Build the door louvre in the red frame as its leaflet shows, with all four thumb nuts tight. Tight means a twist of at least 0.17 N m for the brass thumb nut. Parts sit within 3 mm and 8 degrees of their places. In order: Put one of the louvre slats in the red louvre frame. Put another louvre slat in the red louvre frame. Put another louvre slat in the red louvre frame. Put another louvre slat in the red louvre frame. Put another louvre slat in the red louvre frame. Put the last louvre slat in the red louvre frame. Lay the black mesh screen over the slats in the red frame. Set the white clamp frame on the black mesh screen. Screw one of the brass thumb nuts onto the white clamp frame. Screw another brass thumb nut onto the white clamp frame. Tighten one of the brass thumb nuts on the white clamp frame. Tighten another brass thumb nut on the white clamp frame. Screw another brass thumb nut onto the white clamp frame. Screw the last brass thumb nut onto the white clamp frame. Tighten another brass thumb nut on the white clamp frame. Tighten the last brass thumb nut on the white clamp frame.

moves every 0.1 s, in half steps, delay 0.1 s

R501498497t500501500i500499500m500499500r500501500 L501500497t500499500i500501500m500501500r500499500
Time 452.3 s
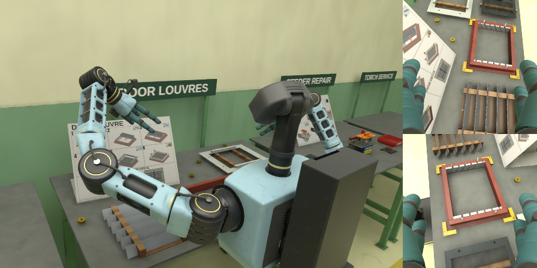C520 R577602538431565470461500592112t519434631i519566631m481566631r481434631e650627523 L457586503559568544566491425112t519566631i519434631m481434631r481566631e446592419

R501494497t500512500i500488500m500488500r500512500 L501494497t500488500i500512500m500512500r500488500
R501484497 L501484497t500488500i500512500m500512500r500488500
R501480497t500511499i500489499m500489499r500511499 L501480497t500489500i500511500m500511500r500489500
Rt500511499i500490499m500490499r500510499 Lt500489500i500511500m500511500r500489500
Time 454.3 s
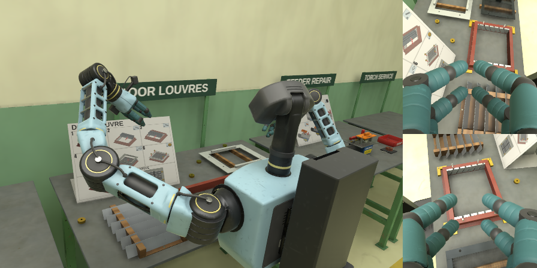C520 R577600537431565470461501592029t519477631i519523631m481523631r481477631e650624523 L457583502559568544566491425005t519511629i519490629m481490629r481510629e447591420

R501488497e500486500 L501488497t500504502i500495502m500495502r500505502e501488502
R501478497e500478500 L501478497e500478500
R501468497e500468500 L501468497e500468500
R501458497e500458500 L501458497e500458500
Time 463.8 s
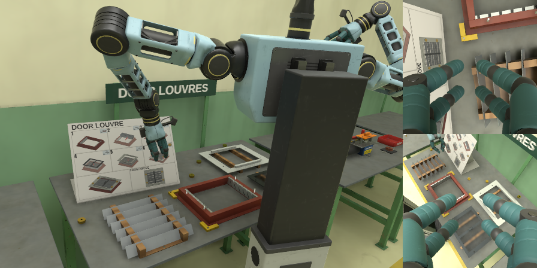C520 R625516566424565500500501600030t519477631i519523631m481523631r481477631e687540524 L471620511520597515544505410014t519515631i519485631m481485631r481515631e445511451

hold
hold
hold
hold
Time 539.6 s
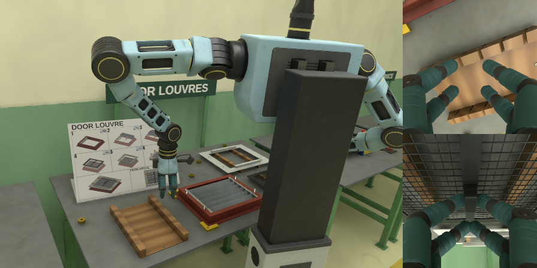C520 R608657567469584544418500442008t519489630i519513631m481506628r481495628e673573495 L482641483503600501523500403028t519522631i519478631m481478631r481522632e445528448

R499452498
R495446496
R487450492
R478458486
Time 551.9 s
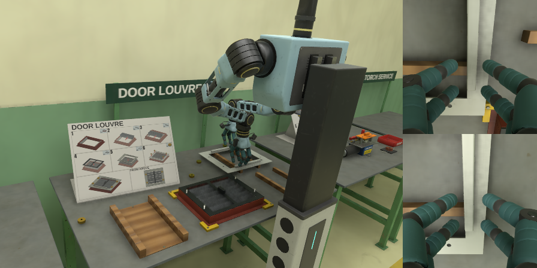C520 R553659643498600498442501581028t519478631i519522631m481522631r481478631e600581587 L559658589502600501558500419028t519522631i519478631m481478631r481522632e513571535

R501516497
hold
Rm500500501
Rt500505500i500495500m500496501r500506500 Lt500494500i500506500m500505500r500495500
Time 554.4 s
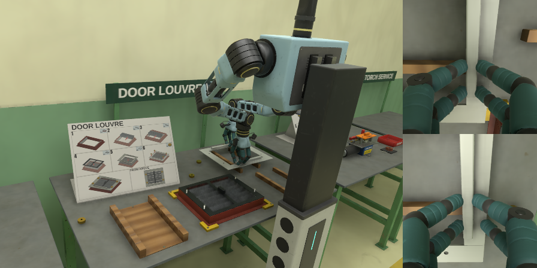C520 R553654643498600499442499582007t519486630i519509630m481521631r481486631e601583584 L559654588503600501558500419007t519514631i519491631m481490630r481513630e510569535

R495458470 L494456473
R492470467 L492468469
R493478468 L494478473
Rt500515494m500472487 L495486482
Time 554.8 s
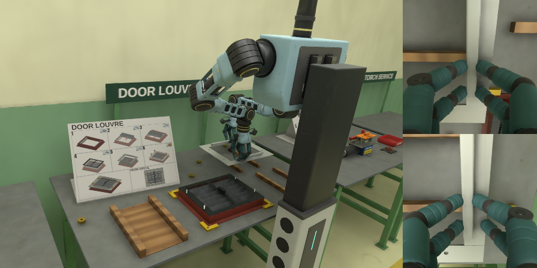C520 R552649639498600499442499582007t519486630i519509630m481521631r481486630e601584580 L558648584503600502558500419007t519513631i519491631m481490630r481513630e505567533

hold
hold
hold
hold
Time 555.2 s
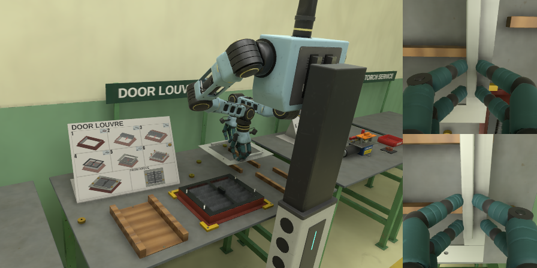C520 R551648638498600499442500582007t519486630i519509630m481521631r481486631e601584579 L557648583503600501558499419007t519514631i519491631m481490630r481513630e504567533

Re509500513
R499496496e528502532
Re548502550
Re558496565
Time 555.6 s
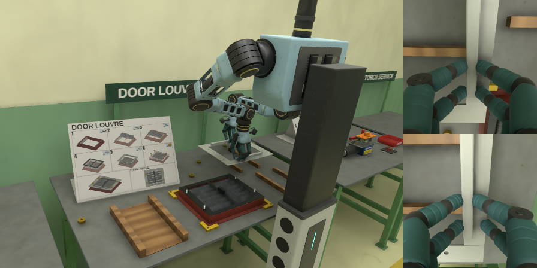C520 R551648638498600499442499581007t519486630i519509630m481521631r481486631e605585583 L557648583503600501558500419007t519513631i519491631m481490630r481513630e504567533

R503498498498500501500e560488573 L502498499
Re556478578
Re550470579
Re543464579
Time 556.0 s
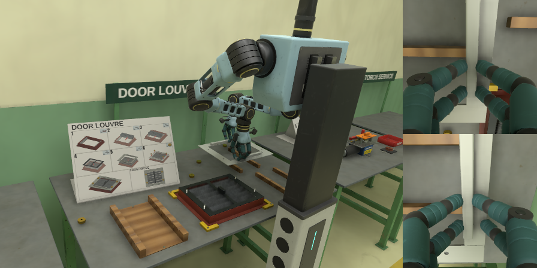C520 R551648638498600500442499581007t519486630i519509630m481521631r481486630e614583593 L557648583503600501558500419007t519513631i519490631m481490630r481513630e504567533

Re536456579
R504498492e528458568 L498498494
R502498482e519470543 L496498483
R498498461 L493498464
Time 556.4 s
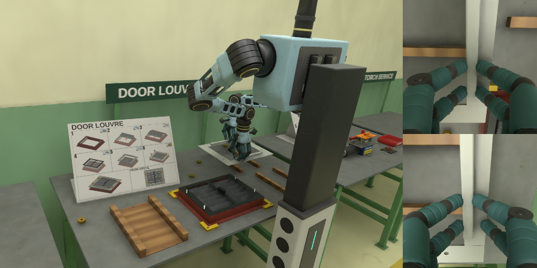C520 R551648637497600499442499581007t519486630i519509630m481521631r481486630e619577604 L557648582503600501558500419007t519513631i519491631m481490630r481513630e503567532

R489496433 L486496435
R483496406497500499500 L478496409
R475496387 L472496389
R473496376 L471496380e437496434
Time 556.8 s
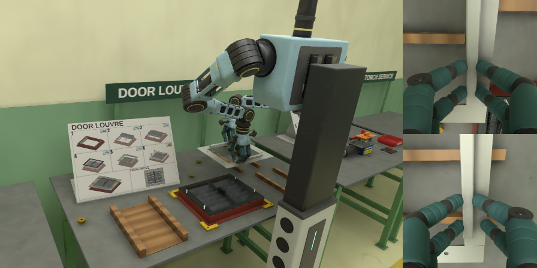C520 R549648626497600499442499582007t519486630i519509631m481521631r481486630e621579602 L555648571503600502558500419007t519514631i519491631m481490630r481513630e496568525

R470496371 L470498376
R471496370 L470498376
R471496370 L472498375
R471496370 L471496373
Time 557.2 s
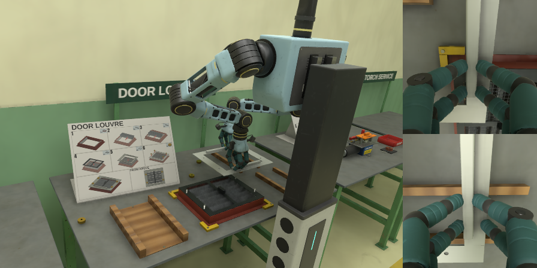C520 R544648607498600499442499582007t519486630i519509631m481521631r481486630e620583595 L550647552503600502558500419007t518514631i519491631m481490630r481513630e487567514

R473496369 L471496373498500501500e456482416
R471494370 L472496375e459478417
R473496372 L472496375
R473496372 L473496376
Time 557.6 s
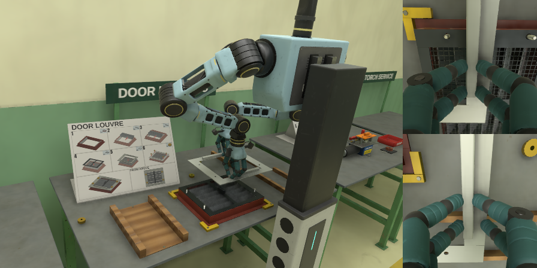C520 R538647585498600499442499582007t519486630i519509631m481521631r481486630e617586588 L544647530503600502558500418007t518514631i519491631m481490630r481513630e480564500

R473496372 L472496375
R473494372e461508449 L472496375
R473494372 L475496375e486464382
R474496373 L474498378e499460369
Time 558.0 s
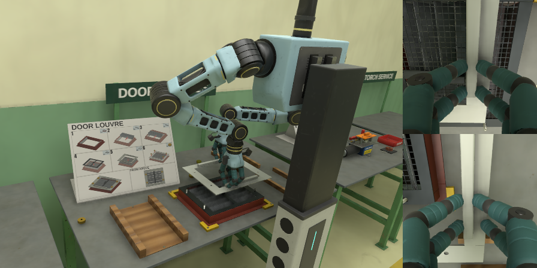C520 R534647568498600499442499582007t519486630i519509631m481521631r481486630e611588580 L540647513503600502558500418007t518514631i519491631m481490630r481513630e476560483

R475496375 L475498380e506454369
R478498387e457494457 L476500391e512450384
R483506413e461490478 L482508416e511462416
R488512443e469488497 L488514446
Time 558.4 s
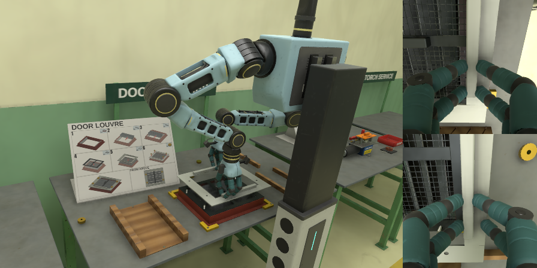C520 R530648549498600499442499582007t519486630i519510631m481522631r481486630e604588573 L536648494503600501558499419007t518514631i519491631m481490630r481513630e477553465

R495516470e477490505 L494516473
R498514487e487492509 L499514491
hold
hold
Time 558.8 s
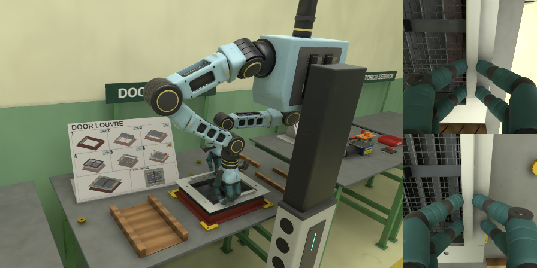C520 R529650547498600499442499582007t519486630i519510631m481521631r481486630e602586574 L535650492503600501558499418007t518514631i519491631m481490630r481513630e478552462

R502498496t500514494i501477487m501471487r501524488 Lt500483493r500475487
hold
hold
hold
R502498499 L502500503
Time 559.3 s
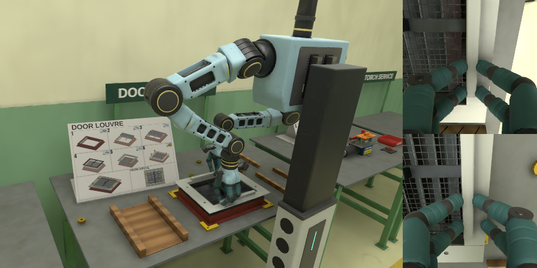C520 R529650547498600499442499582007t519486630i519510631m481521631r481486630e602586574 L535650492503600501558499419007t518514631i519491631m481490630r481513630e478552462

R500502500 L502504503
R500506500 L502510503501498502500
R500510500498498501500 L502514503
R502516499i501477487m501472487r501523489 L502518503
R502520499t500510496i501482491m501478491r501518492e493496504 L502520503t500487495i500519491m500518491r500481491
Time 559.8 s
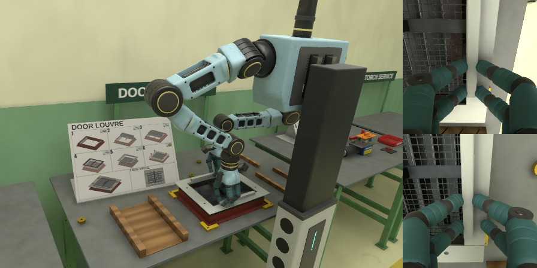C520 R529652547497600499442499581007t519486630i519510631m481521631r481486631e601586574 L535652492502600501559500419007t518514631i519491631m481490630r481513630e478554463

R502520499t500503499i500494498m500492498r500506498e489494509 L504520502t500495498i500507497m500506497r500493497
R502516499t500499500i500501500m500501500r500499500e488492511 L502518503t500501500i500499500m500499500r500501500
R502510499t500497500i500503500m500503500r500497500 L501512502t500503500i500497500m500497500r500503500
Rt500495500i500504500m500505500r500495500 Lt500504500i500495500m500495500r500504500
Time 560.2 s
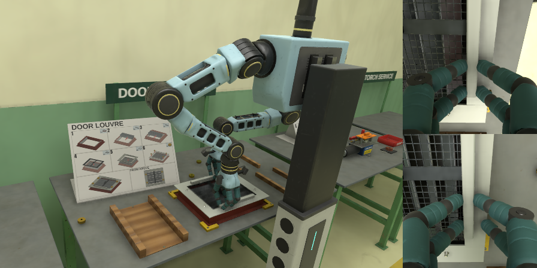C520 R529655547497600498442500581012t519485630i519513631m481523631r481485631e600585575 L535655493502600501559500419012t518516631i519489631m481488631r481516631e479556464

R503502501t500494500i500510499m500503500r500494500 Lt500508500i500488500m500490500r500508500
Ri500511499m500498500r500495500 Li500490500
Rt500497500i500507500 Lt500503500r500503500
Ri500502500 Lt500499500
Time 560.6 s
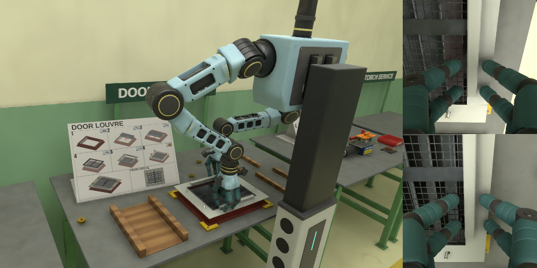C520 R529656547497600498441500581026t519479630i519522631m481524631r481479631e600585575 L535656492502600501559500419028t518523631i519479631m481480631r481523631e479556465

hold
hold
L506500501
R504500502 L506498501
hold
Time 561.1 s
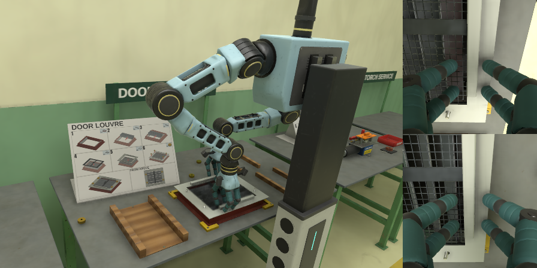C520 R529656547497600498441500581028t519478631i519522631m481523631r481478631e600585575 L535656493502600501559500419028t518522631i519478631m481479631r481522631e479556465

L504498499
hold
hold
R504486499t500495500i500504500m500505499r500495500 L503488501t500505500i500496500m500495500r500504500
R503472501m500506499 L502474499
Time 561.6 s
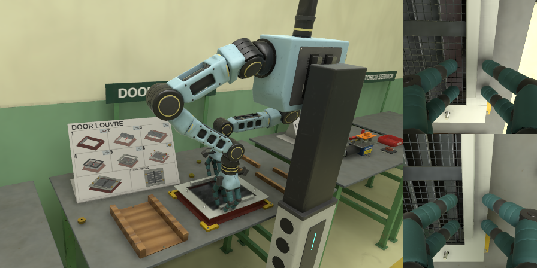C520 R529656547497600498441500581030t519477631i519523631m481523631r481477631e600585575 L536655493502600501559500419030t518523631i519477631m481478631r481523631e479556465

R501452502501494502500m500504500 L496452498
R498438504502484503500 L485440496499502503500i500498500
R491446508506462508500 L456444491497506507500
R483464511509436513500 L422462484495510511500
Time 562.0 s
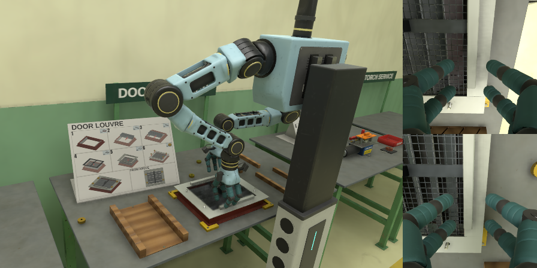C520 R528649547496600499438499578037t519473631i519526631m481527631r481474631e601585578 L534648492502600501558500419037t518527631i519474631m481474631r481526631e478550460

R475484517512414518500 L392480478494512516500
R471496522513400520500e485474550 L372494474492514517500
R471502524516392521500 L364500473492514520500
R469506525517390522500 L360504470492516520500
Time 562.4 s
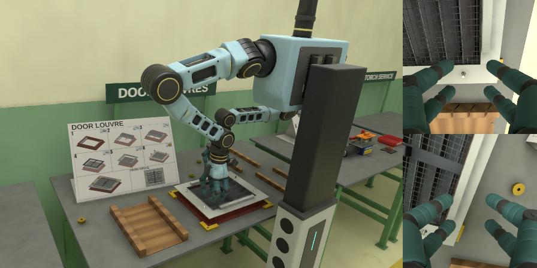C520 R523646551485599501408486536037t519473631i519526631m481527631r481473631e599581585 L514645489493600498552502415037t518527631i519474631m481474631r481526631e478538453

R471506524519390521500 L359504469492516520500
R471506524520390523500 L358504470493516522500
R469506525524390522500 L358504470493516522500
R469508525527390523500 L358504470493514522500
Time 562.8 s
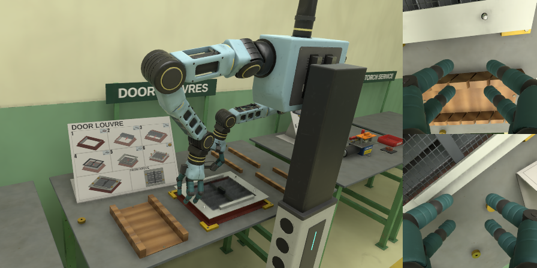C520 R518647554473596500407474475037t519473631i519526631m481527631r481473631e597577592 L492646484482598495544503410037t518527631i519474631m481474631r481526631e480530448

R469508525533392524500e482462538 L358504470492514520500
R469506525535394524500 L359504469492514520500
R469506525539396527500 L359504471492516520500
R469506525542396527500 L360504470491516523500
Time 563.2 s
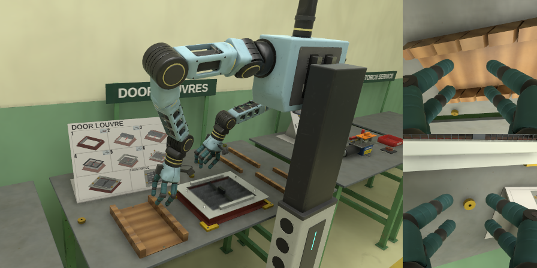C520 R512648558461592498440474424037t519473631i519526631m481527631r481473631e595571598 L469648480472596492536503407037t518527631i519474631m481474631r481526631e481528447

R471506524543396529500 L360504470491516523500
R471508524542400527500 L359504469491516523500
R468514521538410525500 L359504469492516520500
R468524517532426519500 L360504470492516520500
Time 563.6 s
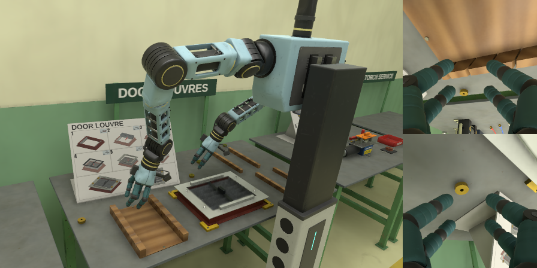C520 R507650562450586495493490401037t519473631i519526631m481527631r481473631e592566601 L446649475461591491528502404037t518527631i519474631m481474631r481526631e480529448

R467536508522450514500 L360504470492516520500
R469544504513470508500 L363506471492514520500
R474540498 L374512473493514519500
R482530498 L391522476494510516500e480548547
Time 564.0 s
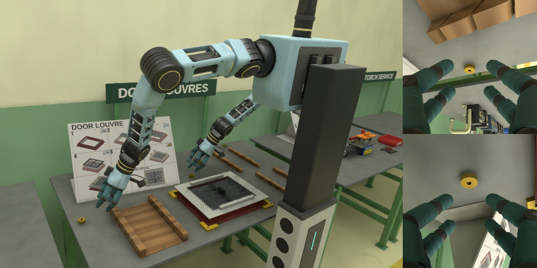C520 R501656563447584491516499401037t519473631i519526631m481527631r481473631e587566596 L423650471451587491520501402037t518527631i519474631m481474631r481526631e477534453

R490516499 L417534483495508511500e480552554
R497508499 L438542490e483556557
Re493498493 L462538497e489550548
L477530498e494540538
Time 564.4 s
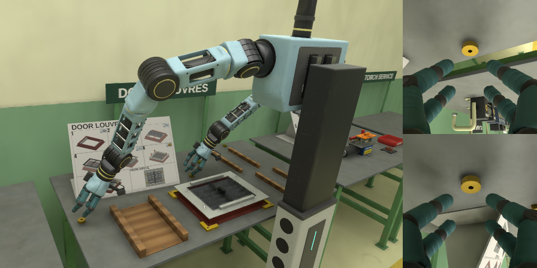C520 R500658563446584491517500401037t519473631i519526631m481527631r481473631e586567594 L412655468447585491516500401037t518527631i519474631m481474631r481526631e475542460

L492518498e498526523
L500510500501500502500e499514513
hold
hold
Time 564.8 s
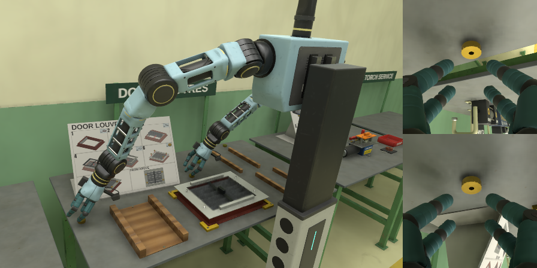C520 R500658563446584491516500401037t519473631i519526631m481527631r481473631e585566594 L409658468447584491516500401037t518527631i519474631m481474631r481526631e475545463

hold
hold
R504504499 L503504498
R505512497 L504510495
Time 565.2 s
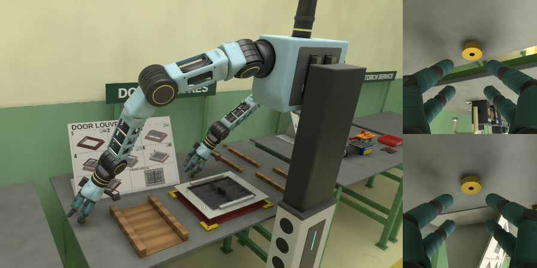C520 R500659563446584491516500401037t519473631i519526631m481527631r481473631e585566594 L409659468447584491516500401037t518527631i519474631m481474631r481526631e475545463

R505520497 L504518495
R504526495 L502524496
R503524498 L503524498
R503520498 L503518498
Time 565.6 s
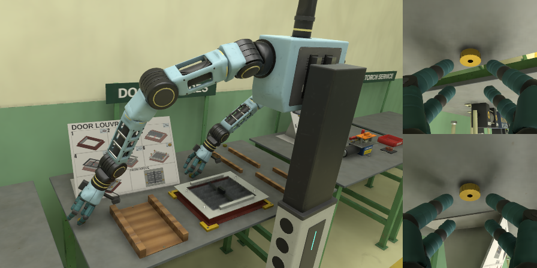C520 R500663563447584491516500401037t519473631i519526631m481527631r481473631e585568591 L409663468447584491516500401037t518527631i519474631m481474631r481526631e475548465

R504512499 L504510499
hold
hold
Rt500505500i500495500m500494500r500505500 L503500501t500494500i500506500m500505500r500494500
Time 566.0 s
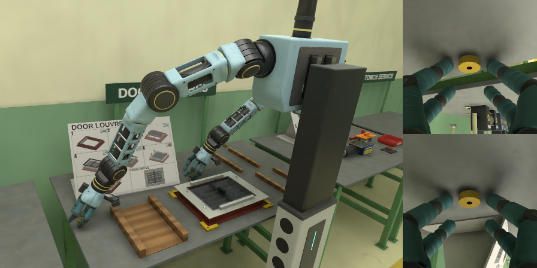C520 R500664563446584491516500401037t518473631i519526631m481527631r481473631e585569590 L410664468447584491516500401037t518527631i519473631m481474631r481526631e475550466

Rt500511500i500489500m500488500r500511500 Lt500488500i500512500m500511500r500489500
Rr500511500 Lt500497499i500505499m500503500r500497499
Rt500503499i500493498m500493498r500507498 Lt500493497i500513496m500511497r500489496
Rt500508497i500486495m500487495r500513495 Lt500488496i500519493m500518494r500482494
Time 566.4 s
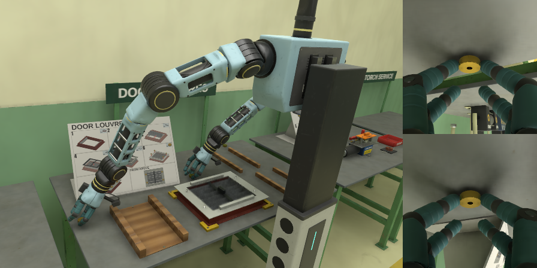C520 R500664562447584491516499401021t518482630i519518630m481515630r481484630e585569590 L410664468447584491516500401020t518518630i519483630m481484629r481516629e475550466

Rt500512495i500480492m500482492r500517492 Lt500486496i500520493m500519493r500481493
Ri500482493m500485494r500514494 L503496501t500489497i500516494m500511496r500489496
R503490501 L503486501t500489496i500518493m500506498r500494498
R503474501r500507498 L503472501t500491497i500515495m500503499r500497499
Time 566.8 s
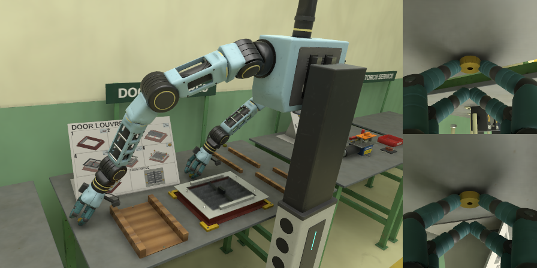C520 R500663563447584491516500401018t518483630i519517630m481506626r481494626e585569590 L409663468447584491516500401018t518517630i519483630m481494627r481506626e475550466

R503446501t500509498i500485495m500496499r500504499 L502446499t500495498i500509497m500497501r500502501
R504422499t500505499i500491498m500502501r500499501 L503428498t500496499i500508498m500496502r500504502
R504410499i500492498m500503501r500498501 L503426498
R504412499t500506498i500490497m500500499r500501500e500454548 L504440499t500494498i500510497m500499500r500501500
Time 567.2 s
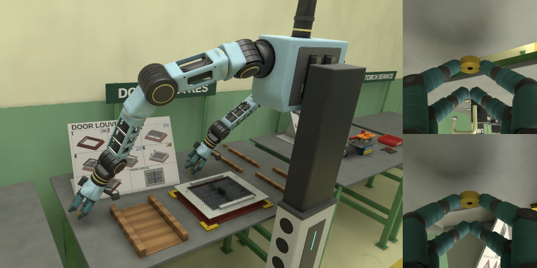C520 R500654563446584491516500401019t518483630i519517631m481508628r481492627e586565597 L409654468446584491516500401019t518518630i519483631m481490628r481509628e475541460

R502428499t500508498i500487496m500497499r500503499e497460535 L504464499t500492498i500512496m500503499r500497499
R502448499t500509497i500485494m500495498r500505498e497470524 Lt500491497i500514495m500505498r500495498
Rt500510496i500483493m500493497r500506497e498484511 L502492499t500495499i500508498m500498501r500502501
Rt500509497i500485494m500496498r500504498 Lm500497501
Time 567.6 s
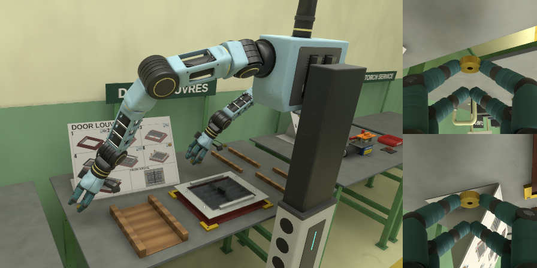C520 R500645563446584491516500401018t518483630i519517631m481506627r481494627e586560602 L409650468447584491516500401019t518517630i519483631m481492628r481507627e475538457

R504494499t500505499i500492497m500502501r500498501
R504496499t500504499m500503501r500497501 Li500508497
Ri500492498
hold
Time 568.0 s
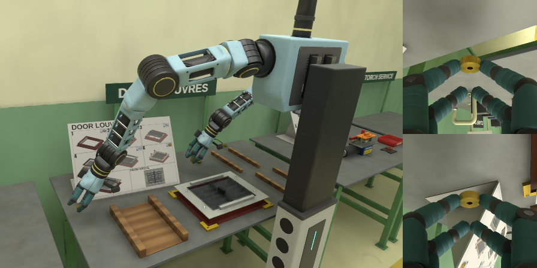C520 R500644563446584491516500401019t518482630i519517631m481508628r481491628e586559602 L409650468447584491516500401019t518518631i519483631m481490628r481510629e475538457

R503498498 L506498501
R516498492 L517496503
R534498482500496500500 L536496507
R566498466500494500500 L568494512
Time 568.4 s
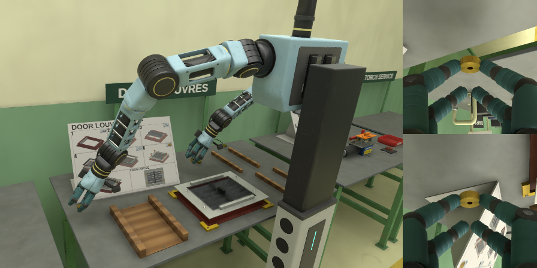C520 R502644561447584491517500401019t518482630i519517631m481509628r481491628e587559603 L412650468447584491516500401019t518518631i519483631m481490628r481510629e476537457

R596498449500490500500 L600492520
R618498436500486500500 L623488526
R628498429498486501500t500506498i500490496m500498499r500502499 L637488529t500494498i500510497m500502499r500498499
R634498428498484501500t500507498i500488496m500496499r500504499 L642488530t500492497i500512496m500504498r500496498
